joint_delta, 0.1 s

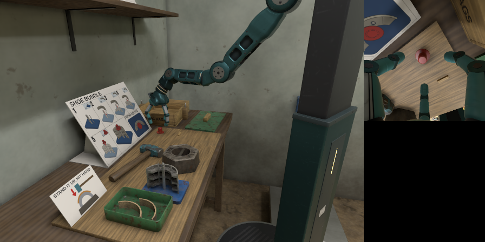R joints -20 33 57 27 -59 135, 564 222 78, -1 -1 -100, -53 -85 1, 85, tips 0 -50 152, 44 25 153, -45 26 152. Torso joints 781. Base. Camera -413 839 501, 74 -57 -35, -62 -79 -2

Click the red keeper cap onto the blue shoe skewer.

R499498499501506495499t500499501i501500500m499501501 B500500500
